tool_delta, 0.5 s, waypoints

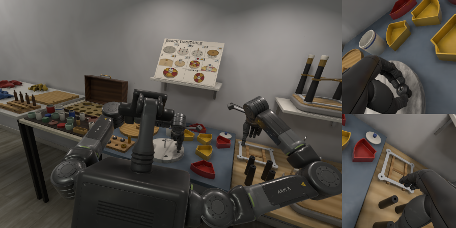R 399 401 762, 0 100 0, 56 0 83, 96, tips 15 -12 123, 21 106 124, 4 106 125, -13 107 122, -28 104 102. L 89 536 867, 0 100 0, -10 0 -99, 19, tips 15 -30 123, 23 -65 125, 6 -63 125, -10 -43 56, -22 -42 51. Base. Camera 594, 3 37 93, 100 -8 0

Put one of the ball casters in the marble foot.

R500499499t500500500 L497499500500500500485t500487496i500504499m500508497r500500500l501500500 B500500500
